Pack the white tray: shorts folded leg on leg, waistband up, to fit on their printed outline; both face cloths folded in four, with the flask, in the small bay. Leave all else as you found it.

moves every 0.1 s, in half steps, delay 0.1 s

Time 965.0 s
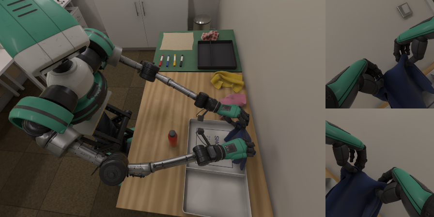C555 R569678317563576515575435512004t517542622i521560625m504562625r487557622l473559609e438650291 L573679343556574463431566529000t517456621i521440624m504441624r488435621l472442609e464655422

R480504502 L480504502
R480504504 L480504502
R478504505 L480502502
R478504505 L480504502e494510517
R478504503 L478502505
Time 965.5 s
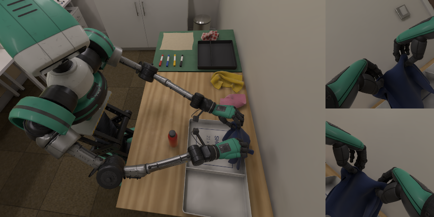C555 R564679318563576515575435512004t517542622i521560625m504562625r487557622l473559609e433657290 L568680343556574463431566529000t517456621i521440624m504441624r488435621l472442609e461658426

R478504503 L476504505500500502500
R478502505500500502500 L476504503
R476502505 L476504503500500502500
R476502505500500502500 L476504505
R476504503500500502500 L476502503500500502500
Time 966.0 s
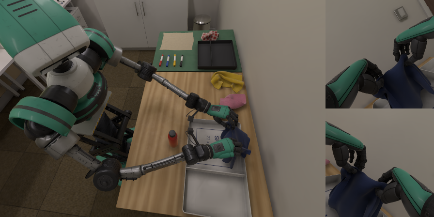C555 R558681319562577515576436512004t517542622i521560625m504562625r487557622l473559609e429661289 L562681344555575463430565529000t517456621i521440624m504441624r488435621l472442609e459661430

R474502503 L474502505
R474504503500500502500 L472502503500500502500
R474502505 L474502503500500504500
R484500504500500502500 L484502502
hold
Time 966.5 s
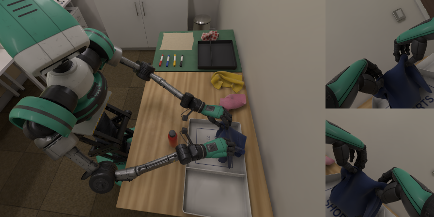C555 R552681320561578515577437511004t517542622i521560625m504562625r487557622l473559609e423665288 L555682345553576464428564529000t517456621i521440624m504441624r488435621l472442609e456664435

hold
hold
hold
hold
hold
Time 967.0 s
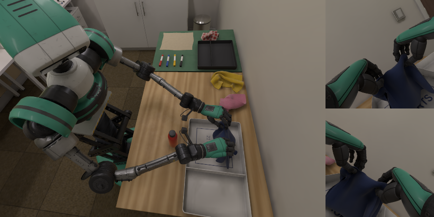C555 R552682320561578515577438511004t517542622i521560625m504562625r487557622l473559609e423665287 L555682345553576464428564529000t517456621i521440624m504441624r488435621l472442609e456664435

L500498500
hold
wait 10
R490504501 L492502501
R484506502 L484506502
R480510502500500502500 L480510502502500500500
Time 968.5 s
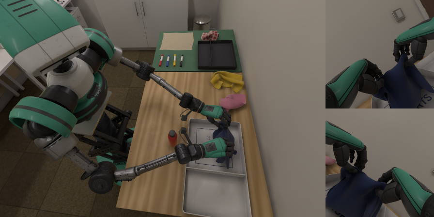C555 R550682320561578515577438511004t517542622i521560625m504562625r487557622l473559609e421666287 L554683345553576464428564529000t517456621i521440624m504441624r488435621l472442609e455665435

R482508502 L482510502502500502500
R482510502500498504500 L482510502
R482510502 L482510504500500502500
R482510502502500504500 L484510504500500504500
R482512502 L484510504
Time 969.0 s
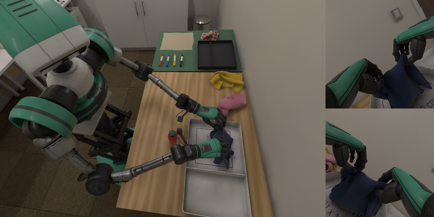C555 R546685321558580516579440511004t517542622i521560625m504562625r487557622l473559609e417668286 L549686346552578464427562530000t517456621i521440624m504441624r488435621l472442609e453667437

R484510502500500504500 L482512502502500504500e497498512
R484512502501500506500 L482512502502500504500e499498512
R484512502501500506500 L484510502501502506500e499500508
R484514502501500506500 L484514502501502508500e497502508
R484512502501500506500 L486510502501500508500e499500506
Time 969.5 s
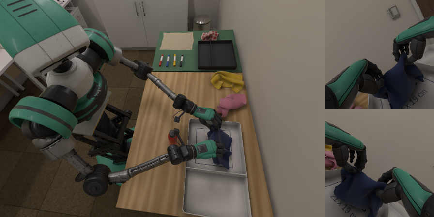C555 R541689321555582517582443511004t517542622i521560625m504562625r487557622l473559609e415669286 L545689347548581465425558531000t517456621i521440624m504441624r488435621l472442609e452667440

R484514504501500508500 L486512502501500508500e499500506
R486512504501500508500 L484514502501500508500e499500506
R486512504501500508500 L486514502501500508500
R492508501501500506500 L490508501
R496502500
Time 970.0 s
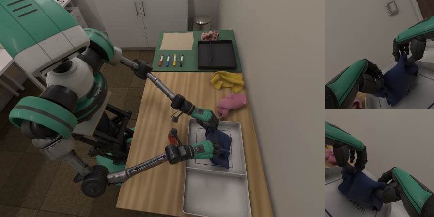C555 R538692322550585517585448510004t517542622i521560625m504562625r487557622l473559609e413670285 L542693347543584466421553531000t517456621i521440624m504441624r488435621l472442609e451667441

hold
hold
R494504501503500506500 L494504503503500506500
R486512502503498510500 L486510504503500512500
R484514502501498512500 L484514502502500514500
R484514500501500512500 L482514502502500514500
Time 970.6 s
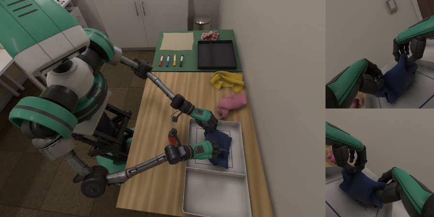C555 R536694322545587519588453510004t517542622i521560625m504562625r487557622l473559609e413669284 L540694348538586467418548532000t517456621i521440624m504441624r488435621l472442609e452667442

R484514502502500514500 L482514502504500514500
R484516502502500514500 L484514502504500514500
R486514502502500514500 L486514502502500514500
R486516502503500512500 L486514504502500514500
R488516501503500512500 L486514504502500514500
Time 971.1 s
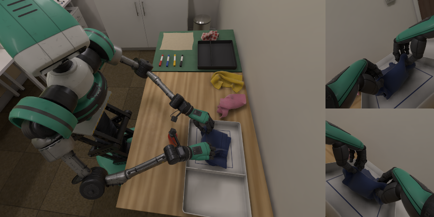C555 R532698323534592520593463509004t517542622i521560625m504562625r487557622l473559609e412669283 L535699348527591469413537532000t517456621i521441624m504441624r488435621l472442609e453666443

R486516502502500514500 L486516502503500512500
R488514501501500512500 L486516502503500512500
R488514501501500512500 L486514502501500512500
R488516501501500512500 L488514503501500512500
R488514501501500512500 L488516503504500514500
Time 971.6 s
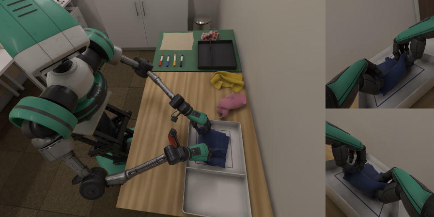C555 R528703323524595522596474508005t517541622i521560625m504562625r487557622l473559609e413669283 L531703349517594471409526533001t517456621i521441624m504441624r488435621l472442609e453666443

R488516501502500514500 L488516501504500514500
R488516501502500514500 L490514499501500512500
R490516501501500512500 L490514501501500512500
R490514501501500510500e505494495 L490512501501500510500
R494508503501500508500 L494508501501500506500
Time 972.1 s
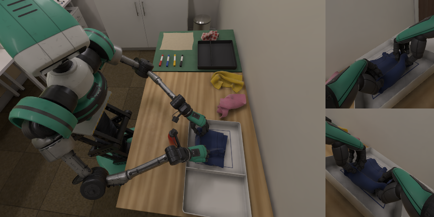C555 R525707324513596524598484508005t516541622i521560625m504562624r487557622l473559609e414668282 L528707349506596473407515533001t517456621i521441624m504441624r488435621l472442609e454665442

hold
hold
hold
R502500500500500496500 L502500502500500498500
R506500501499500494500 L506500501499500494500
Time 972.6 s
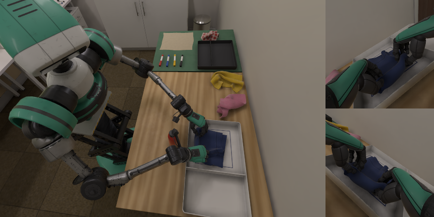C555 R524708324512596524599486508005t516541622i521560625m504562624r487557622l473559609e414668282 L528708350505596473407514533001t517456621i521441624m504441624r488435621l472442609e454665442

R506500501499500494500 L506500501499500494500
R508500501499500494500 L506500501499500494500
R508500501499500492500 L508500501499500492500
R508500503499500492500 L508500501499500492500e500498504
R506500503499500492500 L508500501497500492500
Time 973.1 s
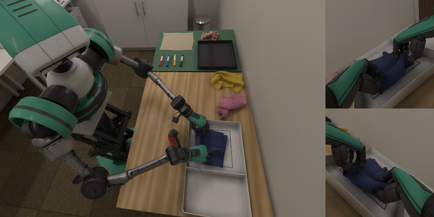C555 R527708324518596523598480508005t516541622i521560625m504562624r487557622l473559609e414668283 L530708350511595472408520533001t517456621i521441624m504441624r488435621l472442609e453666442

R506500501499500494500 L508500503497500494500
R508500501499498494500 L506502503499500494500
R508500503499498492500 L508502503499498492500
R508500503499500492500 L508502501499498492500
R506500501499500494500 L506500501499500494500
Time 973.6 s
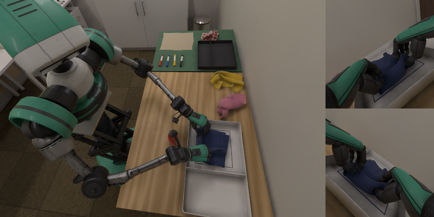C555 R529708325523595523596474509004t516541622i521560625m504562624r487557622l473559609e414669284 L532709350516594471409526532001t517456621i521441624m504441624r488435621l472442609e452666443

R508500501499500494500 L506500501499500494500
R506502501499500494500 L506502501497500494500
R504502502500500496500
L502500500500500498500
hold
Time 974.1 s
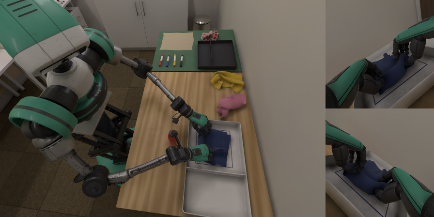C555 R530709325527594522595470509004t516541622i521560625m504562624r487557622l473559609e414669285 L534709350521593470410530532001t517456621i521441624m504441624r488435621l472442609e452667443

hold
R498498500500500504500 L498498500500500504500
R496498500501500508500 L496498500501500508500
R496498500501500510500t500508498i499493498r500501500l500501500 L496498500501500510500t499496499i500506499m500502500r500501500l500498500
R496500500501500510500t499497501i500499499m499500500r500505500l500505500 L496500500501500510500t499506502i499500500m500498500l500494500
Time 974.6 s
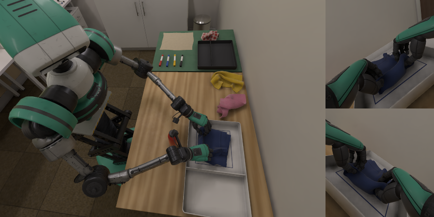C555 R530709325523595523596474509005t516541622i521560625m504562624r487557622l473559609e415669285 L533709350516594471409526532001t517456621i521441625m504441624r488435621l472442609e453666443

R496498500501500510500t499489502i500504500m500502501r500507500l500507500 L496498500501500510500t498513503i500496501m500496501r499500501l500493500
R496498500501500510500i500503500l500505500 L496498500503500510500t498512503r499501501
R496496500501500510500t499486501i500508500m500506500r500507500l500507500 L496496500503500510500t499514502i500492501m500494501r500496501l501493500
R498496500501500508500t500495501i500503500m500502500r500503500l500503500 L496496500501500508500t500505501i500497500m500498500r500499500l501497500
R498496500501500508500t500493500i500507500m500506500r500507500l500507500 L498496500501500508500t500507500i500494500m500494500r500494500l500493500
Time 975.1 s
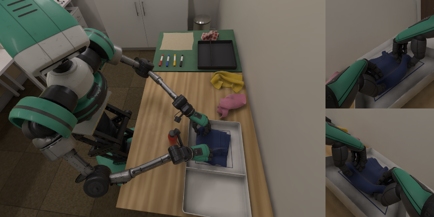C555 R529708325515596524598482509025t515526624i521566625m504566625r487567622l473569609e417667285 L532708351508596472407518533023t515473625i521434626m504435626r488434622l473432609e454664442

R498498500501500508500t500498500i500502500m500502500r500503500l500503500 L498496500501500508500t500501500i500499500m500499500r500499500l500499500
R498496500501500506500t500494500i500507500m500507500r500507500l500507500 L498496500501500506500t500506500i500494500m500494500r500494500l500494500
R498496500501500506500t500498500i500502500m500502500r500502500l500502500 L498496500501500506500t500501500i500499500m500498500r500499500l500499500
R500494500501500506500t500493500i500507500m500507500r500507500l500507500 L500494500501500506500t500506500i500494500m500493500r500494500l500493500
R500494500501500506500t500498500i500502500m500502500r500502500l500502500 L500492500501500506500t500501500i500499500m500499500r500499500l500499500
